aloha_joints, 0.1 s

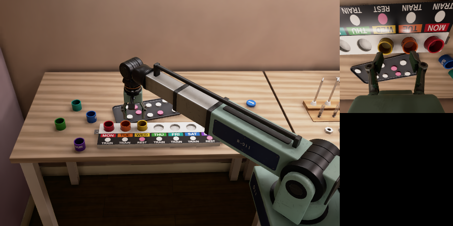R joints 46 89 122 122 0 -89 43, 542 -502 938, 0 0 -100, 100 2 0, 62. Torso joints 684. Base. Camera 467 568 1842, -5 -77 -64, -100 4 3
[0.795, 1.558, 0.122, 0.122, -0.001, -1.560, 0.756, 0.65, 0.684, 0.000, 0.000, 0.000]

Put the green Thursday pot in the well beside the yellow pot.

[0.737, 1.563, 0.149, 0.149, 0.000, -1.566, 0.815, 0.65, 0.684, 0.000, 0.000, 0.000]
